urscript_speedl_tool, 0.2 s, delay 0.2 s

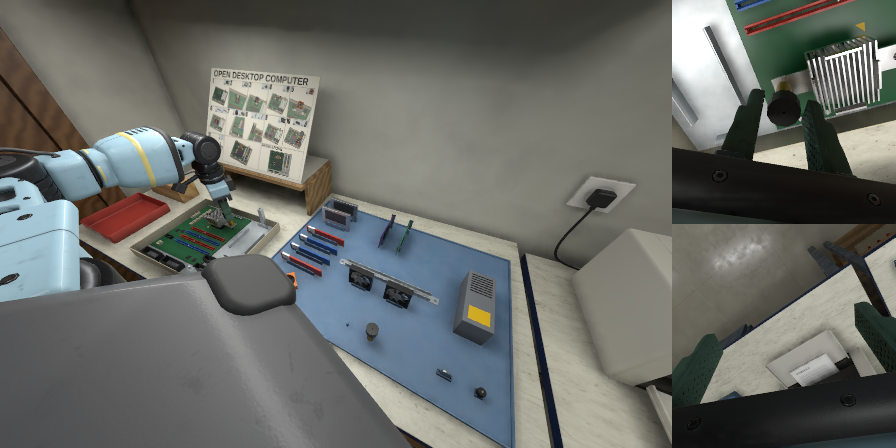R 402 109 -229, 0 100 0, -66 0 75, 110. L -337 434 543, 0 100 0, -57 0 82, 33. Base. Head 49 41. Camera 509, 0 66 75, 100 0 0

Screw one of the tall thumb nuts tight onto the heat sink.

speedl(in_tool([0.000, 0.000, 0.000, 0.00, 0.00, 0.00]), a=5) # right
rq_move(0) # right
speedl(in_tool([0.001, 0.000, 0.001, -0.01, 0.00, -1.96]), a=5) # left
rq_move(179) # left
set_base([0.000, 0.000, 0.00])
set_head([0.00, 0.00])
